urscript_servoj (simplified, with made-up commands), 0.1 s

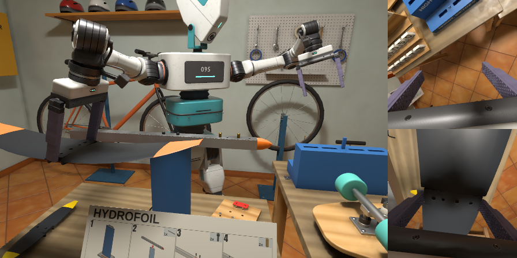R joints 116 52 -120 55 -86 103 -51, 485 -559 390, -21 -23 -95, 75 -66 0, 120. L joints 124 72 -95 108 -87 99 -25, 458 392 483, 34 8 -94, -80 -50 -33, 128. Torso joints 378. Base. Camera 1102 -547 588, -86 44 -27, 46 89 1
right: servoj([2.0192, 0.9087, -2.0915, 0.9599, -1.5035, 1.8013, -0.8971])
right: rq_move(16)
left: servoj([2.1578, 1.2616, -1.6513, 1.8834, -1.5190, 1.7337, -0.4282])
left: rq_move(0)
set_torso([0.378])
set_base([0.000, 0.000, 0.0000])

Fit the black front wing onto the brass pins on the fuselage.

right: servoj([2.0511, 0.8729, -2.0662, 1.0270, -1.5099, 1.8168, -0.9626])
right: rq_move(36)
left: servoj([2.1583, 1.2649, -1.6510, 1.8846, -1.5189, 1.7332, -0.4299])
